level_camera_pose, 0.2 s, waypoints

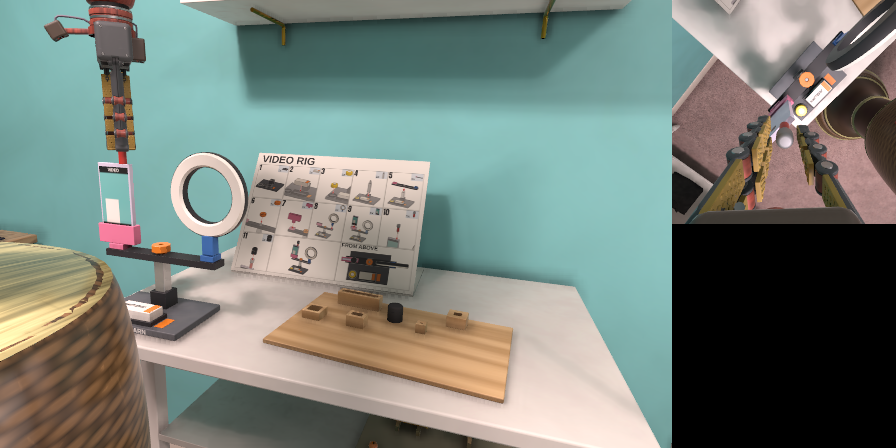R -366 36 781, 1 100 0, 45 -1 -89, 29. Camera 1142, 1 22 98, 100 -3 0
R409509445501600500545499411029

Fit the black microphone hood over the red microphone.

R408507445501600500545499411039
